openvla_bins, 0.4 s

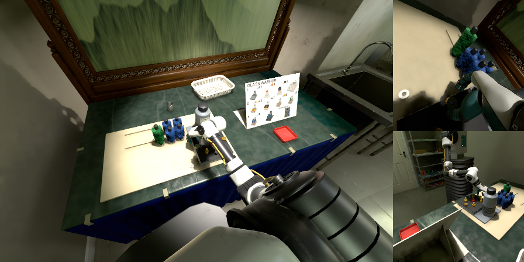R -8 71 831, 0 65 76, -87 -37 32, 52, tips 18 9 125, 23 76 126, 6 77 125, -10 40 66, -22 39 60. Base. Head -31 49. Camera 745, 0 -65 -76

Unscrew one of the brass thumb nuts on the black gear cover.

108 130 127 128 128 128 104 127 132 127 128 128 128 128 128 128 128 128 128 128 128 128 128 128 128 128 128
